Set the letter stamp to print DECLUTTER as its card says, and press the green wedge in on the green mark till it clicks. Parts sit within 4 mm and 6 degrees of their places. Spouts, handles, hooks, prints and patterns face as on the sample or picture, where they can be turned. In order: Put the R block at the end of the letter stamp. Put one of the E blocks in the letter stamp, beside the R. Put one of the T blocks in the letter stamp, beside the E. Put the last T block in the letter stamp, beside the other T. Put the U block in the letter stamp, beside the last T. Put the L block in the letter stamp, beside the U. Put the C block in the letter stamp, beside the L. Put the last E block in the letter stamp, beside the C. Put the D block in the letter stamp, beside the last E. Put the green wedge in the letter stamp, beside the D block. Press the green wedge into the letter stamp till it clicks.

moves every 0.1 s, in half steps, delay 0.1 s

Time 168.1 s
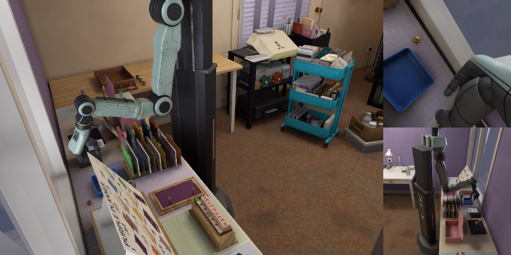C532 R376693507522589540427542447017t519531648i520582650m508553589r486548579e452652549

R443486583497562512500
R445488587497562512500
R446490591498564514500
R445494597499562516500
R446502601500562517500
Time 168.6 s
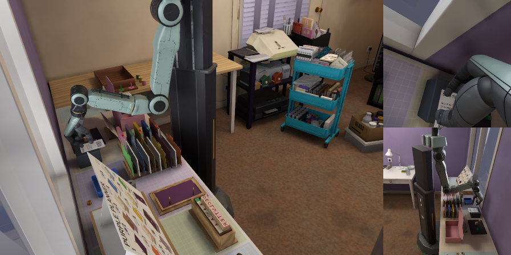C532 R360690532531593518405531504017t519531648i520582650m508553589r486548579e448651553

R448510607500562517500
R449516611503560520500
R450522616504558522500
R450526616504554522500
R453530616504552522500
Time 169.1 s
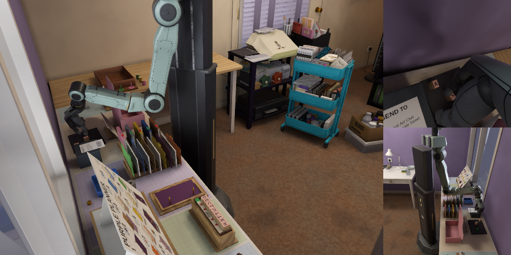C532 R347693558522598503416517552017t519531648i520582650m508553589r486548579e445651556

R457532615506550521500
R462530612504548519500
R468526597503540518500
R478526580504532515500
R487526555504522509500
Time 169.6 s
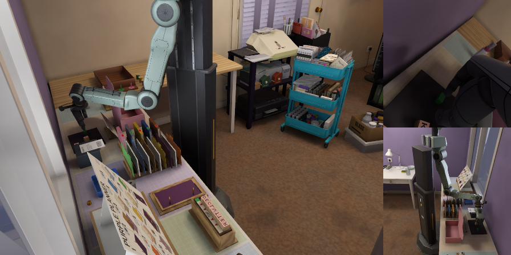C532 R335701589505600499447504584017t519531648i520582650m508553589r486548579e438649561

R494526532504512505500
R497526512
R498524501501502502500
R499514498
hold
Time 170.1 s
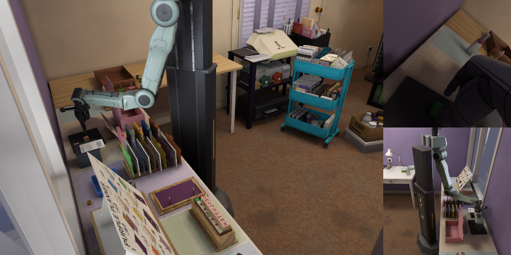C532 R333708597500600500457500590017t519531648i520582650m508553589r486548579e436648563

R500500500
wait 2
R502502499
R503504498
R505510496
R503516498500498500500
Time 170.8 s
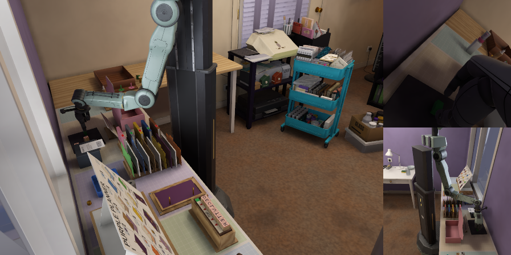C532 R334709597500600500457500590017t519531648i520582650m508553589r486548579e436648563

R502520499
R502520499
R500516500
R500510500
R500504500
